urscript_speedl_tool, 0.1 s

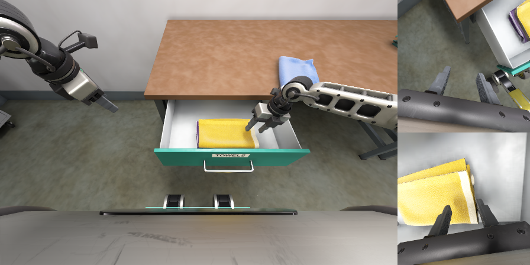R 232 457 303, -22 97 0, 97 22 0, 52. L -274 286 287, 7 97 25, 72 13 -68, 53. Base. Head 0 58. Camera 1179, 0 85 53, 100 0 0

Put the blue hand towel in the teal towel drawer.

speedl(in_tool([0.004, -0.027, -0.189, -0.29, 0.04, 0.17]), a=5) # right
rq_move(128) # right
speedl(in_tool([0.000, 0.000, 0.000, 0.00, 0.00, 0.00]), a=5) # left
rq_move(131) # left
set_base([0.000, 0.000, 0.00])
set_head([0.00, 0.00])
